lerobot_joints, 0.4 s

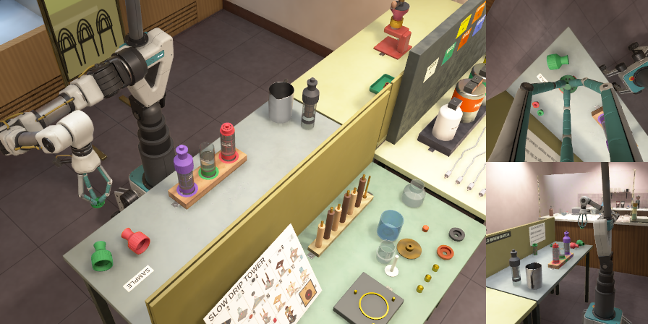R joints 127 94 -91 103 -92 115 78, 386 -530 250, 9 -9 -99, -33 94 -11, 8, tips 0 -9 199, 9 6 199, -10 6 199. Torso joints 266. Base. Camera 1442 -987 1546, -46 50 -73, 75 67 -1
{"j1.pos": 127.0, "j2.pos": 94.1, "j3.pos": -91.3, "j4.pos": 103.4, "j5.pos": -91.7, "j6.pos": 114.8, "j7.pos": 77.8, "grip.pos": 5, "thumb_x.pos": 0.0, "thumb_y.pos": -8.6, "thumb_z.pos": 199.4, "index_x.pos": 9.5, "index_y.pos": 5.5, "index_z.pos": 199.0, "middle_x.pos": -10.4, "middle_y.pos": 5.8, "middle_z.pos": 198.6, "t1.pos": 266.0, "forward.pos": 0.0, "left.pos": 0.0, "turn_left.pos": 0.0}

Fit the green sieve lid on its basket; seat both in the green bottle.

{"j1.pos": 122.3, "j2.pos": 83.3, "j3.pos": -93.0, "j4.pos": 102.8, "j5.pos": -88.6, "j6.pos": 108.4, "j7.pos": 86.8, "grip.pos": 0, "thumb_x.pos": 0.0, "thumb_y.pos": 3.9, "thumb_z.pos": 195.1, "index_x.pos": -6.2, "index_y.pos": -4.8, "index_z.pos": 191.5, "middle_x.pos": 5.5, "middle_y.pos": -4.7, "middle_z.pos": 191.0, "t1.pos": 266.0, "forward.pos": 0.0, "left.pos": 0.1, "turn_left.pos": 0.0}
